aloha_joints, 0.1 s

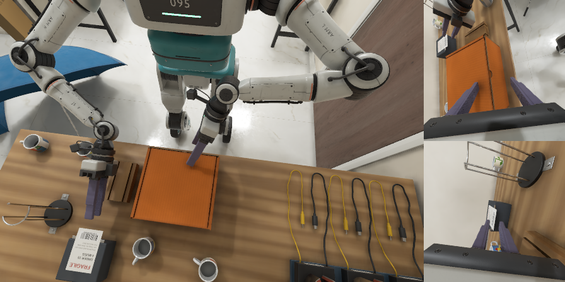R joints 53 46 -87 98 -22 -55 12, 650 -234 871, 96 -2 -29, -29 1 -96, 27. L joints 89 41 -110 131 -136 57 8, 420 50 883, 44 -35 -83, -88 3 -47, 91. Torso joints 366. Base. Camera 629 123 1559, -35 -2 -94, -11 99 2
[1.546, 0.713, -1.912, 2.278, -2.381, 1.003, 0.145, 0.71, 0.930, 0.807, -1.521, 1.715, -0.384, -0.958, 0.207, 0.21, 0.366, 0.000, 0.000, 0.000]

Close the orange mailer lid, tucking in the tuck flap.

[1.544, 0.713, -1.916, 2.276, -2.382, 1.000, 0.145, 0.71, 0.934, 0.811, -1.520, 1.722, -0.377, -0.959, 0.201, 0.21, 0.364, 0.000, 0.000, 0.000]
